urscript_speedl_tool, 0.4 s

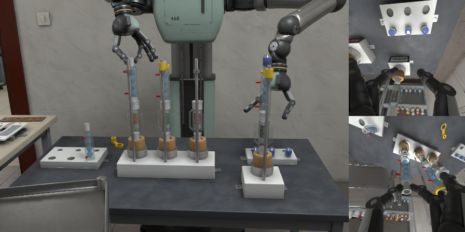R -151 205 1281, 15 94 -32, 94 -3 35, 12, tips 0 -16 144, 23 77 145, 0 13 146, -23 78 145. L 342 411 1272, -10 93 -34, 97 1 -24, 40, tips 0 32 145, 23 -103 129, 0 -26 147, -23 -99 132. Base. Camera 611, -1 31 95, 100 3 0

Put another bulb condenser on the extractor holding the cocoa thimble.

speedl(in_tool([0.009, 0.001, 0.020, 0.00, 0.00, 0.00]), a=5) # right
rq_move(229) # right
set_thumb([0.000, -0.056, 0.026]) # right
set_index([0.000, 0.000, 0.000]) # right
set_middle([0.000, 0.082, 0.044]) # right
set_ring([0.000, 0.000, 0.000]) # right
speedl(in_tool([0.060, 0.049, 0.048, 0.14, 0.08, 0.44]), a=5) # left
rq_move(175) # left
set_thumb([0.000, 0.000, 0.000]) # left
set_index([0.000, 0.000, 0.000]) # left
set_middle([0.000, 0.000, 0.000]) # left
set_ring([0.000, -0.001, -0.001]) # left
set_base([0.000, 0.000, 0.000])
